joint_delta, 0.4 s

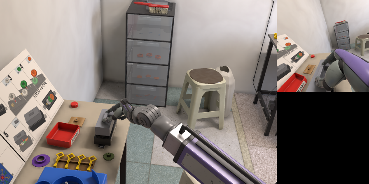R joints 25 105 38 -10 -41 80, 697 -292 98, 83 14 -54, 16 -99 0, 19, tips 15 19 122, 15 73 123, 7 33 70, -8 29 64, -17 31 56. Torso joints 363. Base. Camera 316 646 827, 22 -82 -52, -96 -28 3

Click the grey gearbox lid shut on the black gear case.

R496493499487505514485t501511498i501489499m500500500r500500499l501500500 B500500500
